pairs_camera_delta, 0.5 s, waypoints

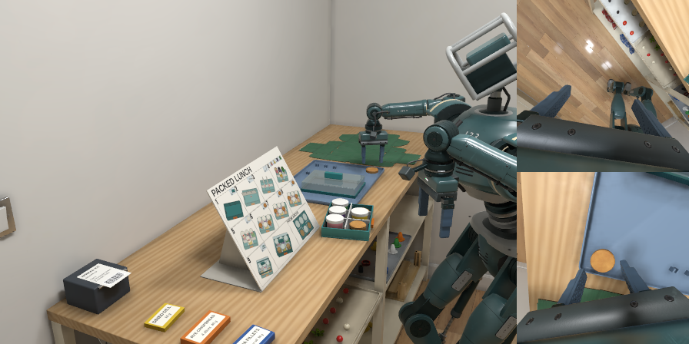R 476 -50 2164, 4 94 35, -100 4 0, 61. L 411 116 1217, 3 94 34, -10 -34 94, 110. Base. Camera 751, -3 -94 -34

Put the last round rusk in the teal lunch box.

R: position x=+1 y=+32 z=+12 | L: position x=+0 y=+0 z=+0 | base forward=+0 left=+0 turn_left=+0.0
